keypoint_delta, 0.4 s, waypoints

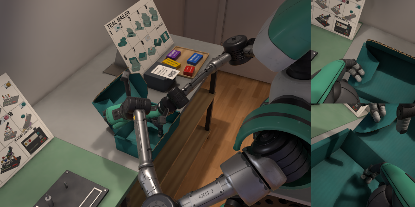R -37 878 871, -1 100 0, -92 -1 38, 67, tips 13 5 124, 24 88 125, 5 86 125, -10 41 65, -21 39 58. L -128 746 843, 18 67 72, 95 -32 5, 58, tips 15 -11 125, 23 -89 120, 6 -81 125, -9 -40 63, -21 -39 56. Base. Camera 1635, -1 64 77, 100 1 0

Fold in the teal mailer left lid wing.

R502515500498500502506501499t501501501i500498501m500502501r500500499l500500500 L521495444514493497501479523t500500500i499497503m500498500r500500502l500500504 B500500500
